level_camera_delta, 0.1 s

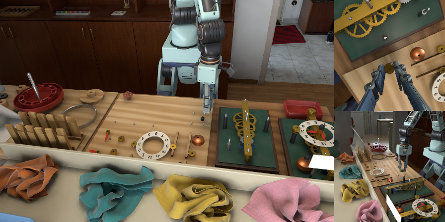R 116 574 764, 0 100 0, -36 -1 -93, 24. Base. Camera 681, -4 61 79, 100 6 0

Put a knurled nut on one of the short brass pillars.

R523492509501456499490 B500500500
